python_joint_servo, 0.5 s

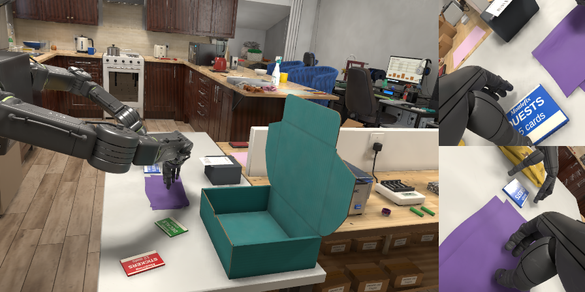R joints 75 14 -94 68 106 -48 -47, 536 63 809, 0 2 -100, 0 100 2, 26, tips 13 20 104, 18 59 105, 3 59 105, -11 59 102, -23 61 92. L joints 70 66 -95 115 36 -51 67, 505 260 809, 1 -1 -100, -100 6 -2, 79, tips 13 7 104, 18 -85 106, 3 -85 106, -10 -86 102, -24 -85 87. Torso joints 676. Base. Camera 378 -974 1302, 29 90 -31, 96 -28 9
right.servo_j([1.301, 0.250, -1.636, 1.194, 1.858, -0.832, -0.828])
right.gripper.move(0.026)
right.move_thumb(0.013, 0.020, 0.104)
right.move_index(0.018, 0.059, 0.105)
right.move_middle(0.003, 0.059, 0.105)
right.move_ring(-0.011, 0.059, 0.102)
right.move_little(-0.023, 0.061, 0.092)
left.servo_j([1.227, 1.150, -1.666, 2.003, 0.628, -0.890, 1.161])
left.gripper.move(0.079)
left.move_thumb(0.013, 0.007, 0.104)
left.move_index(0.018, -0.085, 0.106)
left.move_middle(0.003, -0.085, 0.106)
left.move_ring(-0.010, -0.086, 0.102)
left.move_little(-0.024, -0.085, 0.087)
torso.move(0.676)
base.move(0.000, 0.000, 0.000)

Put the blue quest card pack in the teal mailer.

right.servo_j([1.285, 0.238, -1.633, 1.171, 1.859, -0.835, -0.857])
right.gripper.move(0.027)
right.move_thumb(0.012, 0.019, 0.104)
right.move_index(0.018, 0.060, 0.105)
right.move_little(-0.023, 0.062, 0.092)
left.servo_j([1.208, 1.145, -1.665, 2.000, 0.595, -0.887, 1.191])
left.move_thumb(0.013, 0.007, 0.105)
left.move_index(0.018, -0.086, 0.106)
left.move_little(-0.023, -0.085, 0.088)
